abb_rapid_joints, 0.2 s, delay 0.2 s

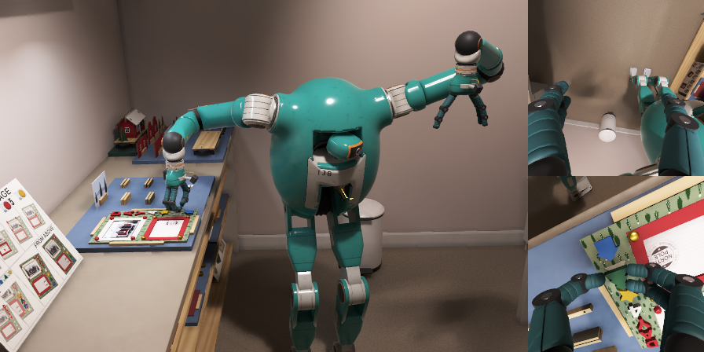R joints -50 43 56 132 -105 90 -161, 77 -536 44, 1 -1 -100, 87 -49 2, 25, tips 0 -22 130, 12 20 131, -12 20 131. L joints -53 107 107 123 -55 109 -41, 269 348 335, 0 0 -100, 0 -100 0, 126, tips 0 75 145, 12 -74 147, -12 -74 147. Torso joints 445. Base. Camera 1666 -434 745, -93 11 -35, 13 99 -3
T_ROB_R: MoveAbsJ [-50.1,42.9,55.8,132.1,-105.4,90.1,-161.0], vmax, fine, tool0;
T_ROB_R: g_MoveTo 25.3;
T_ROB_R: Set_thumb [0.0,-22.2,129.9];
T_ROB_R: Set_index [11.5,20.4,130.8];
T_ROB_R: Set_middle [-11.5,19.9,130.9];
T_ROB_L: MoveAbsJ [-53.5,106.8,107.2,123.4,-55.0,108.5,-40.7], vmax, fine, tool0;
T_ROB_L: g_MoveTo 126.1;
T_ROB_L: Set_thumb [0.0,75.1,145.5];
T_ROB_L: Set_index [11.5,-74.1,146.5];
T_ROB_L: Set_middle [-11.5,-74.1,146.5];
Set_torso [445.5];
Set_base [0.0,0.0,0.0];

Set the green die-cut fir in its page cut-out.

T_ROB_R: MoveAbsJ [-49.9,42.6,54.7,131.7,-106.1,89.2,-162.4], vmax, fine, tool0;
T_ROB_R: g_MoveTo 10.8;
T_ROB_R: Set_thumb [0.0,-15.2,126.7];
T_ROB_R: Set_index [11.5,14.7,128.6];
T_ROB_R: Set_middle [-11.5,14.2,128.7];
Set_base [0.0,-0.1,0.0];
